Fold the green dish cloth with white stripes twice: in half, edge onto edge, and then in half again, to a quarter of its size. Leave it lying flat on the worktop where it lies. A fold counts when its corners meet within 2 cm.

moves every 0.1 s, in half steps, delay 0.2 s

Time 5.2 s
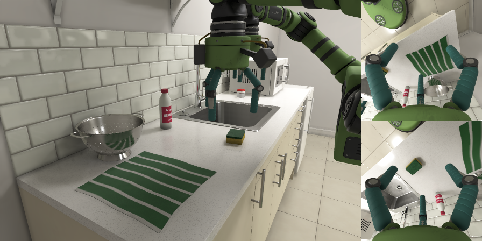C518 R554529455500600500445500416102e613485490 L520533365500600500445500416102e565489314

hold
L499500498
L497502495
L493504488503502501500
L490506478505506501500e504516484
L485508467507508500500e507524477
L480514458508510502500e507530473
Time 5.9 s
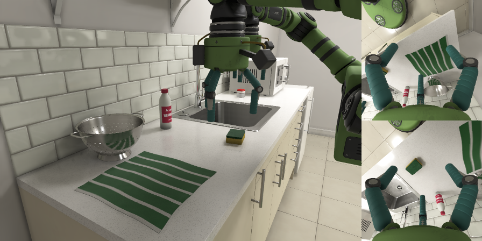C518 R554529455500600500445500416102e613485490 L519533363500600501444501417102e565491312

L477520453510514501500e504540467
L475526450511518503500e503548466
L474536448510520501500e500556465
L472546449511524503500e497562467
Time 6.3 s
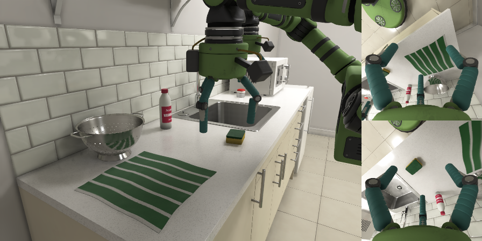C518 R554529455500600500445500416102e613485490 L515537355499600508437506422102e566498306

L470554453513530502500e492570470
L469562460513536502500e486574476
L468570470510540501500e476580484
L467576483508546502500e470578492
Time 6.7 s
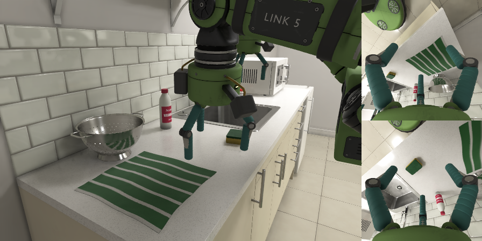C518 R554529455500600500445500416102e613485491 L509548345501598518422512438102e565511300

L466580497506552503500e460578503
L463580512505558504500e456570512
L462576527503562505500e448564521
L462570538501566506500e444558531
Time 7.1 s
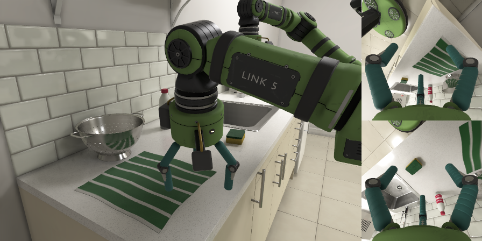C518 R554529455500600500445500416102e613485491 L503560345505598521408513464102e559525300

L461560548498570508500e442552539
Re498498501 L460550554494572510500e440538547
Re497500499 L460538558489572513500e441522553
L456524559486574515500e440508556
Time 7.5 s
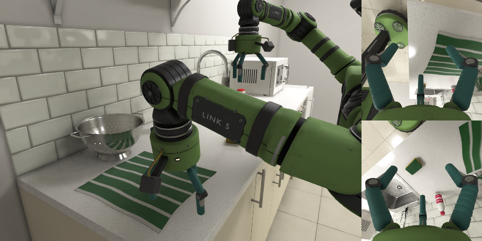C518 R554529455500600500445500416102e613485491 L496572352510598518401509506102e548535307

Re500500500 L457510560481576516500e441496562
Re499500498 L459500552480568514500e451486559
L459490545479564515500e459480557
L460480538477558516500e466470553
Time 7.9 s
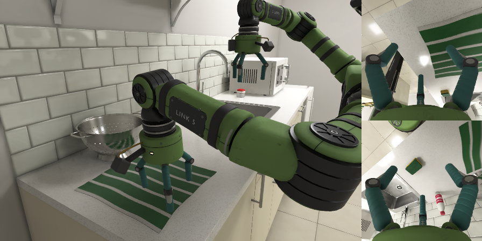C518 R554529455500600500445500416102e613485491 L488575363506600504413504549102e537535318

L461472532476554514500e469470550
L464468526476548514500e477464544
L468466521478540513500e481466539
L471466514479534512500e488468530
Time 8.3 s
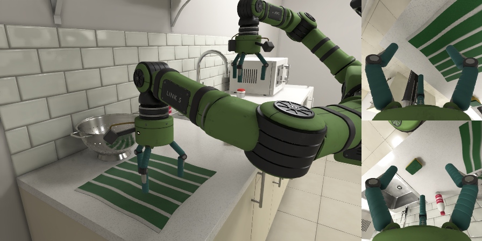C518 R554529455500600500445500416102e613485490 L481571370496599488435506576102e531530328

L477468511480528509500e492472526
L481474507483522507500e491480524
L486482504489514504500e494484517
L492488502493508504500
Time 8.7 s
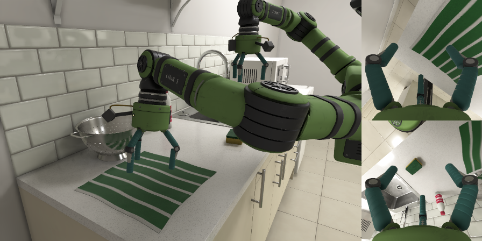C518 R554529455500600500445500416102e613485490 L476564372485596477452514586102e529524333

hold
hold
hold
hold
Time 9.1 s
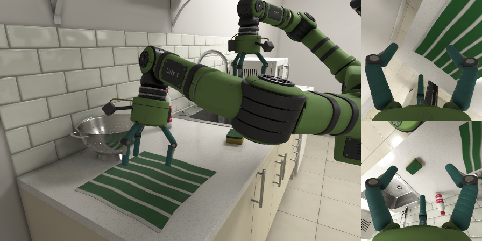C518 R554529455500600500445500416102e613485490 L475563372483595475454515587102e529523334

R492516491495514499460 L494504501500500500460
R484532481488530495460 L487506501500500500460
R478544474484540493460 L481510504500500500460
R475542473484542493460 L479512503500500500460
R475540473485542495470 L481512504500500500463
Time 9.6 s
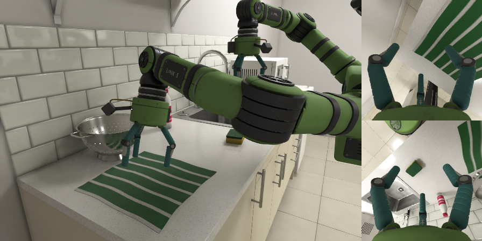C518 R552534452502600494434497425061e610487490 L474564372483595475454515587067e528523335

R478540474485542495500 L482510501
R478538474485542495500 L483510503
R475536473484542493500e484514496 L483512503
R473536474484542493500 L481514504502498499500
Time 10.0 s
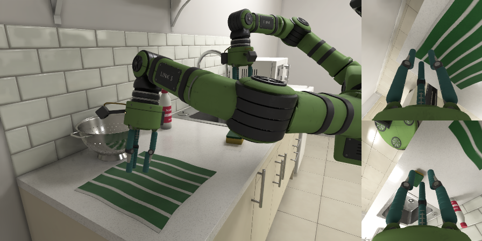C518 R548540448503599485418494443031e607491490 L470566373484595475454515587031e527524338

R472534472485542495500 L483514503
R470532473485542495500 L483514503
R467528475485540495500 L481514504
R463526477485540495500 L480514502
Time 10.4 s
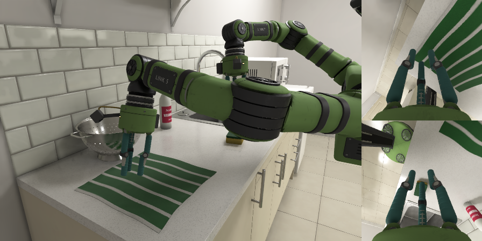C518 R543547443502597475405494468031e603493489 L467569373485596476453515587031e526524340

R459526478485542495500 L480516502
R455526478485542495500 L481516504
R453526479484542493500 L481516504
R452526482484542493500 L481516504
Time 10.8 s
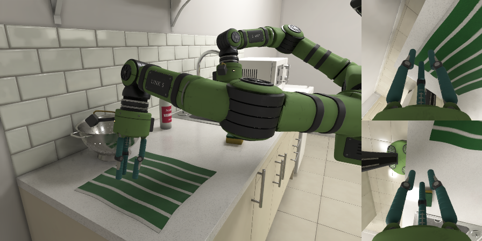C518 R536552439498594466400496495031e600497488 L464571374484596476453515587031e525525343

R450526483485542495500e483520487 L483518503
R451528487485542495500e484520489 L483520503
R452530486485540495500e484520489 L485518502
R449532488484542496500 L483518503
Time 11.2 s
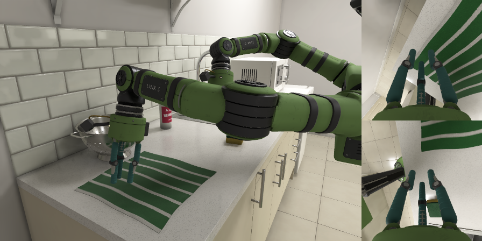C518 R526557435491590458403501525031e596502486 L460575375484596476453515587031e524527346

R446534490485542495500 L483520503
R445538493485542495500 L483522503
R443538494485542495500 L483522503
R442540497485542495500 L485522502
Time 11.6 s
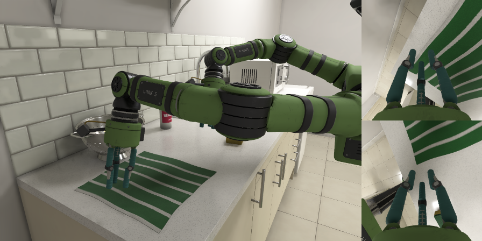C518 R517563433483587453412508546031e592507483 L458578375484596475453515587031e523528349

R443540501485542495500 L488522503
R444544503485542495500 L489522502
R445548505485542495500 L489520502
R445554505485542495500 L491520501
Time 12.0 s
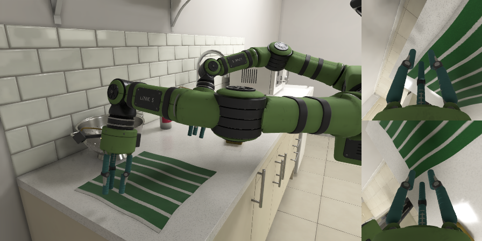C518 R507570433474583451428516567031e588514480 L455582376484596476453515587031e523530352

R444560507485542495500 L492520502
R443564510485542495500 L492520502
R449562512486538496500 L494518501
R466542509492526498500 L496512500
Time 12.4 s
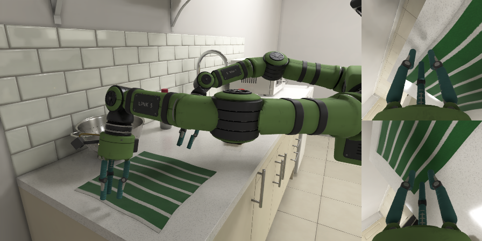C518 R495582434463579452451527583031e584524476 L453587376484596476453514587031e522532354

hold
R497502502500504500500
hold
hold
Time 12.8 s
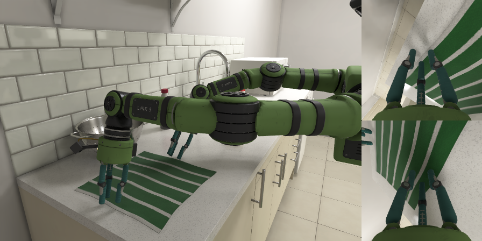C518 R491587435458578453462531587031e583529473 L452588376484596476453514587031e522533355

hold
R502504499 L503504501
R502508496498500501500 L507508500498502501500
R504510495 L510510501
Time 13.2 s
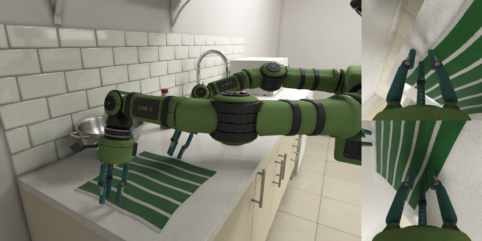C518 R491587435458578454462531587031e583529473 L452588376484596476453514587031e522533355

R503512498 L507512500
R502514499 L503512501
R500514500 L500514500
R499512498 L500512500
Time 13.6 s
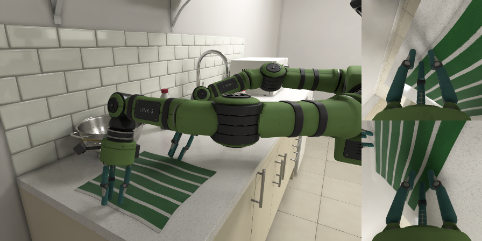C518 R492590435458577453462532587031e583530474 L454590376484595475454515587031e522533353

R501510497 L500512500
R500500500 L500500500
R500500500
hold
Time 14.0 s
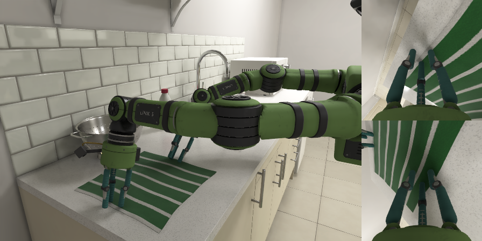C518 R491590435457577453462532587031e583531474 L454591376483595475454515587031e522534353

hold
hold
hold
R499504498 L498504501
R501508497500500500490 L500506500500500500490
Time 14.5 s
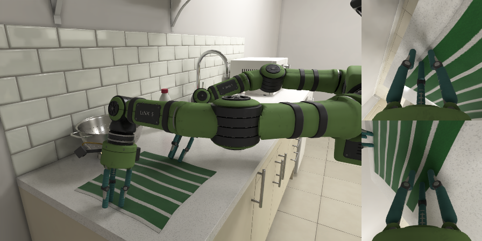C518 R491590435458577453462532587031e583530474 L454591376484595475454515587031e522534353

R502510499 L501508502
R501510502500500500490 L502510503499500498490
R501510502500500500490 L501508506499500498490
R499510503500500500492 L501510506499500498490
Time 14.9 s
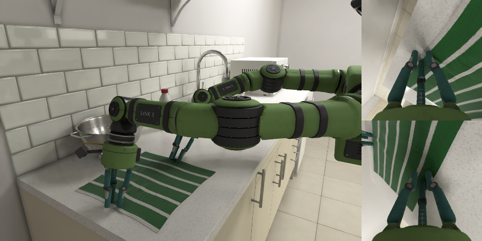C518 R492591435457577453462532587017e583531474 L454592376483595475454515587020e522534353

R499508503500500500495 L500508504500500500495
R499510503 L502510503500500500495
L502508503
hold
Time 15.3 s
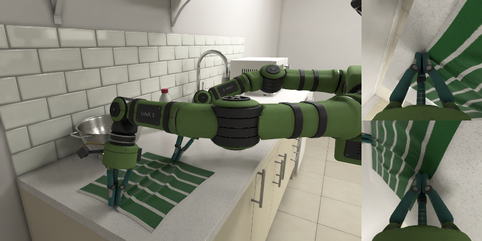C518 R492592435457577453462532587002e583531475 L455592377484595475454515587005e522535354

R498506501501500497500
L498508501499500498490
hold
hold
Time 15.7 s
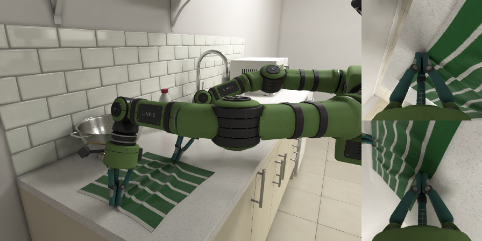C518 R492592435457577453462532587002e583531474 L455592378484595475453515587005e522535354

hold
R498494501 L498496501
R500482500 L498484501
R498470501 L498472501
R500466500500500500495 L500466500
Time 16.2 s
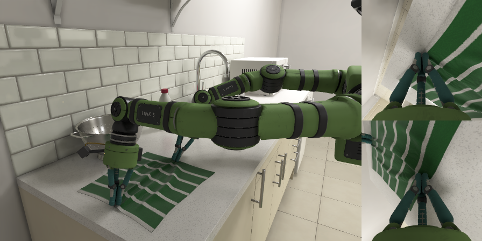C518 R492591435458577453462532587002e583530475 L455592378484595474454516587005e522534354

R503476501 L502474499
hold
hold
hold
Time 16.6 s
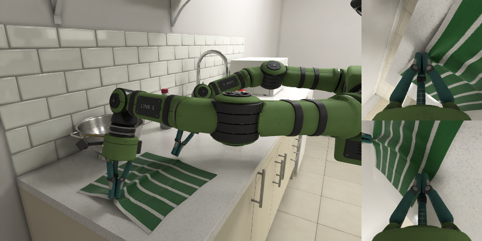C518 R492586435458578453462532587002e583527475 L455587378484595475454516587004e522532354

R499500498500500500540
R501500495503502498540
R501500490505504497540
R502500487506504494526 L500500500
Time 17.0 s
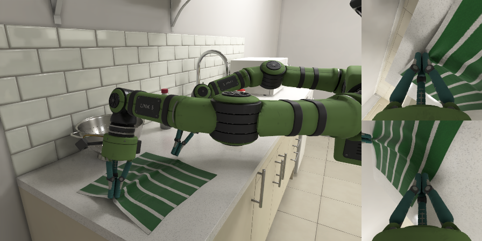C518 R492586435458578453462532587019e583527475 L455587378484595474454516587004e522532354

R501502486508504493500
R500502488508504493500
R501506490508504493500
R499508494506504494500e495510480
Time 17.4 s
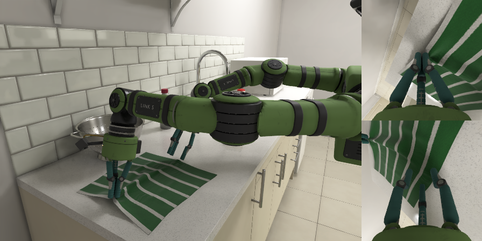C518 R492587432460582459466529590045e582526471 L455587378484595474454516587004e522532354

R500512496504504495500e495514487
R499514498e498516497
R500512500e497514502
R500514500e499514503
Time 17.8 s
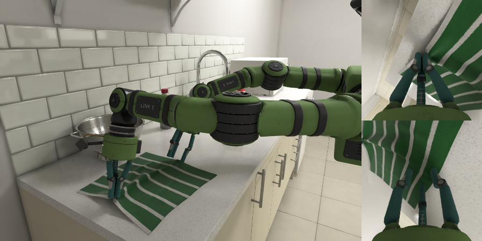C518 R492588432461584461469527591045e582528468 L455587378484595474454516587004e522532354

R500512500e499512503
R500512500
R500512500
R500500500 L500500500
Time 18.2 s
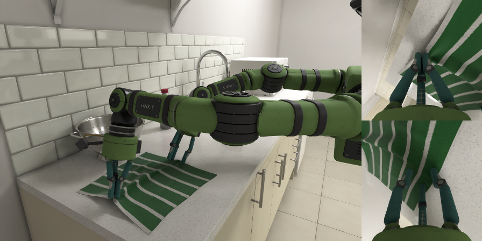C518 R492590432461584461469528591045e581530468 L455587378484595474454516587004e522532354

hold
hold
hold
hold
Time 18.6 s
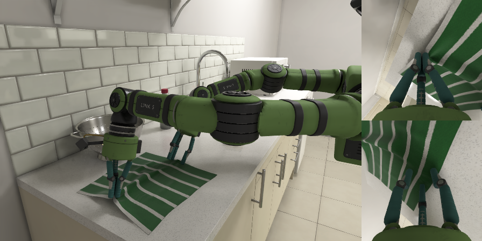C518 R492590432461584461469528591045e581530468 L455587378484595474454516587004e522532354

hold
R501502502500500500490
R501504502500500500490
R502506503500500500490
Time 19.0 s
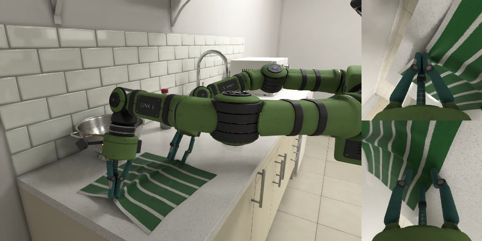C518 R492590432461584461469528591039e581530468 L455587378484595474454516587004e522532354

R502506503500500500490
R504508502500500500490
R503506501500500500490
R503508501502500499490
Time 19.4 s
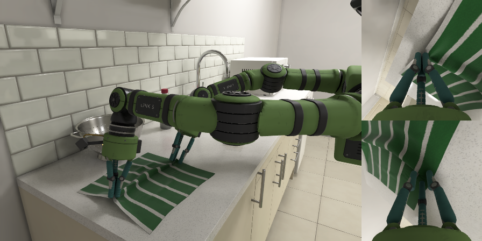C518 R493591432461584461469527591021e582530469 L455587378484595474454516587004e522532354

R501506502500500500493
R501506502500500500493
hold
hold
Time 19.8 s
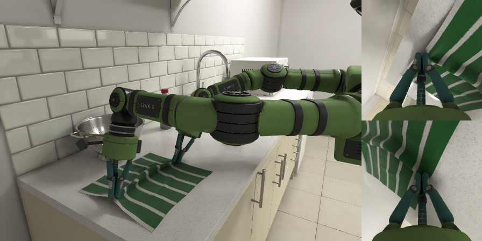C518 R493592432461584462469527591005e582530470 L455587378484595474454516587004e522532354

R500492500
R500478500 L498492501
R502446503505498504500 L500468500502502503500
R502416508507496508500 L501440502505504504500
R505392513510496513500 L505414501506504506500
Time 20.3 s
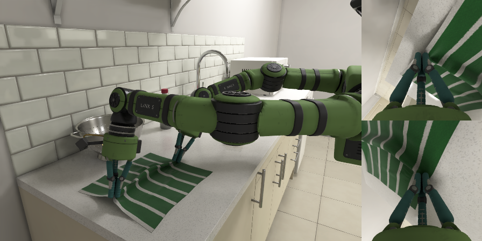C518 R493588433461584462469527591005e582527471 L454585378484595475454515587004e522531354

R505386513512494516500 L506398503507500508500
R499382519515492521500 L509388507506494510500
R493388523514490524500 L511388510507490512500
R488412530516486528500 L514410515505486513500
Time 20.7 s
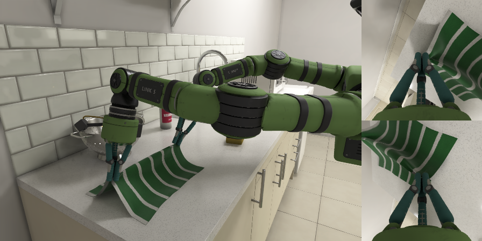C518 R494571435455583466464518592005e586513475 L455570378479595479454510588004e524525350

R486442536516482530500 L517438520506482515500
R483468542514478531500 L520466526506478515500e503480494
R479482552512476532500 L523482531506476515500
R475490561514474531500 L527490538505474513500
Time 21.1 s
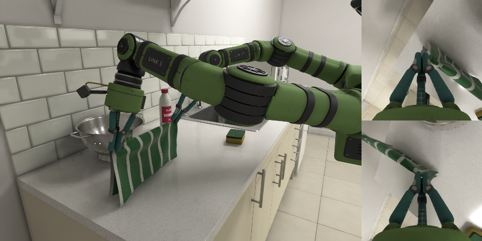C518 R491555441442576469452499588005e591506480 L459554382472594480444501583004e525520349

R471492566514474531500 L532492542505474513500
R468496572512474532500 L535494547506474515500
R466498573510476529500 L536496546505476513500
R478500553508484521500 L525498534505484509500
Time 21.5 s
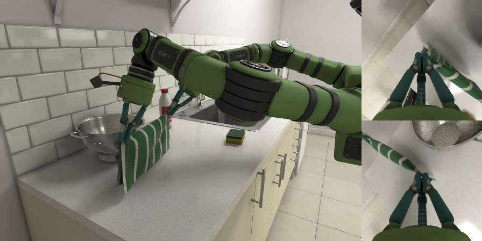C518 R487553451434567465441484579005e592513489 L463552388468592479433493574004e525519349

R489500525
hold
hold
hold
